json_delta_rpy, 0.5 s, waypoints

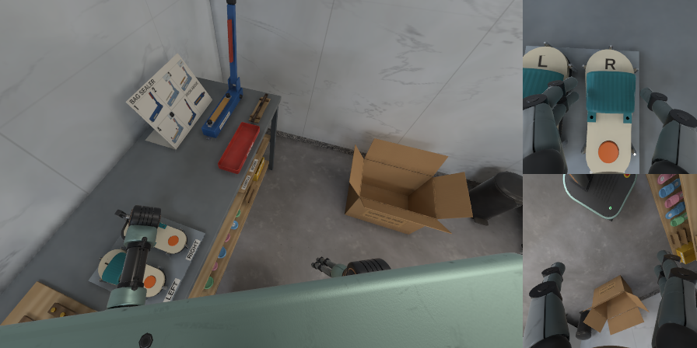R 165 -238 956, 6 0 -100, 85 53 5, 126, tips 0 -75 146, 12 74 147, -12 74 147. L 436 395 913, 25 48 -84, 89 -46 0, 90, tips 0 54 145, 12 -53 146, -12 -54 146. Base. Camera 120 -9 1678, 54 -7 -84, -13 -99 0

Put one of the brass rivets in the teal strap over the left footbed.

{"right": {"position": {"x": 0.1, "y": 0.8, "z": 0.2}, "index": {"index_x": 0.0, "index_y": -0.1, "index_z": 0.0}, "middle": {"middle_x": 0.0, "middle_y": -0.1, "middle_z": 0.0}}, "left": {"position": {"x": -47.5, "y": 87.3, "z": 18.6}, "rotation": {"roll": -8.0, "pitch": 3.8, "yaw": 1.8}, "grip": 0.46, "thumb": {"thumb_x": 0.0, "thumb_y": -11.5, "thumb_z": 0.0}, "index": {"index_x": 0.0, "index_y": 22.5, "index_z": 0.1}, "middle": {"middle_x": 0.0, "middle_y": 22.6, "middle_z": 0.1}}, "base": {"forward": 0.1, "left": 0.0, "turn_left": 0.0}}
